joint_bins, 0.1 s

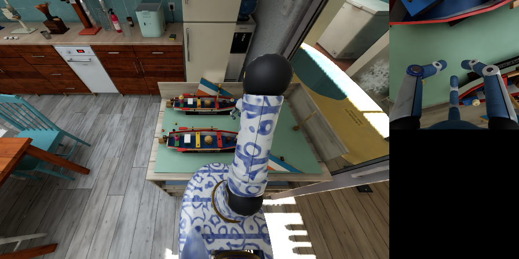R joints -2 30 -23 104 16 49 -64, 500 -117 977, 0 1 -100, 81 58 1, 33, tips 0 -25 146, 21 12 146, -21 12 147. Torso joints 583. Base. Head 0 57. Camera 10 151 1594, 55 0 -84, 0 -100 0

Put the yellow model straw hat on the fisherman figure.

138 139 126 111 131 135 131 60 128 128 128 128 128 128 128 128 128 128 128 128 128 128 128
